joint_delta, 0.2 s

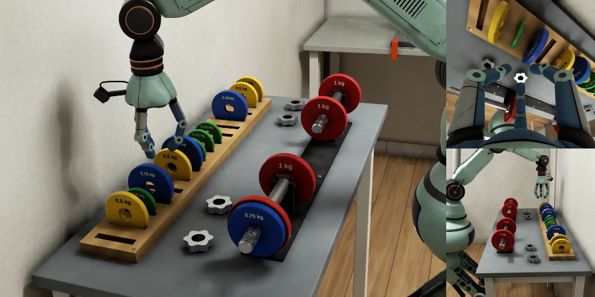R joints -24 33 73 -4 66 116, 525 238 161, -1 0 -100, -1 -100 0, 37, tips 0 -27 147, 23 13 147, -23 13 147. Torso joints 245. Base. Camera 0 1163 635, 35 -84 -42, -93 -36 -6

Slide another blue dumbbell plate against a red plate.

R524529462502505475501t500500500i500500500m500500500
